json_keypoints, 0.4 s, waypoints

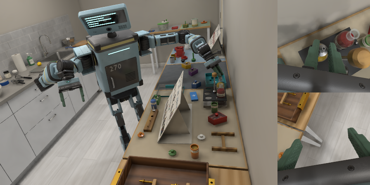R 518 -438 1200, 63 -13 -77, -19 -98 1, 90. L 570 527 1042, 62 12 -78, 17 -99 -1, 18. Base. Camera 1569 -469 1682, -83 32 -45, 43 88 -17
{"right": {"points": [442.4, -422.2, 1291.9, 528.2, -383.9, 1199.2, 507.5, -491.8, 1200.7]}, "left": {"points": [495.8, 513.1, 1136.0, 572.8, 508.2, 1042.2, 566.3, 545.7, 1042.6]}, "base": [0.0, 0.0, 0.000]}

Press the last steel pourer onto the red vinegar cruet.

{"right": {"points": [442.5, -422.1, 1291.7, 528.2, -383.8, 1198.9, 507.6, -491.7, 1200.4]}, "left": {"points": [483.0, 506.9, 1170.9, 560.3, 500.4, 1077.1, 553.2, 540.9, 1077.5]}, "base": [-0.1, 0.1, 0.000]}
